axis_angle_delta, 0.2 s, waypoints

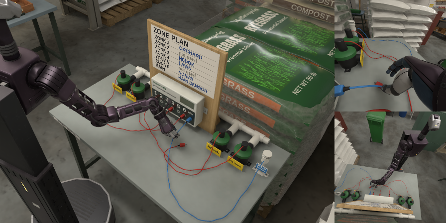R 381 -560 105, 38 -37 -85, -77 -63 -7, 28, tips 12 19 105, 20 60 105, 5 60 105, -8 34 55, -18 33 50. Base. Camera -534 -976 1232, 64 33 -70, 45 -89 0

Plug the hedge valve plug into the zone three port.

position: -1.1 -0.2 -3.6; rotation: -0.49 0.53 -0.69 0.2; gripper: 2.8; thumb: 0.0 0.0 0.0; index: 0.0 0.0 0.0; middle: 0.0 0.1 0.0; ring: 0.0 0.0 -0.1; little: 0.0 0.0 -0.1
base: 0.0 0.0 0.0
